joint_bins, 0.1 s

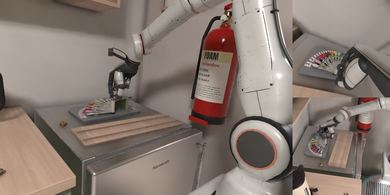R joints 4 15 103 -4 28 -1, 709 -13 89, 2 11 -99, 98 -19 0, 15, tips 24 41 155, 25 91 157, 9 64 89, -14 61 79, -31 60 72. Torso joints 432. Base. Camera -49 430 321, 74 -63 -24, -62 -78 11

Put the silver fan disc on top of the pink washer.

128 128 128 128 128 128 0 127 125 129 127 132 130 128 128 128 128 128 128 128 128 128 128 128 128 128
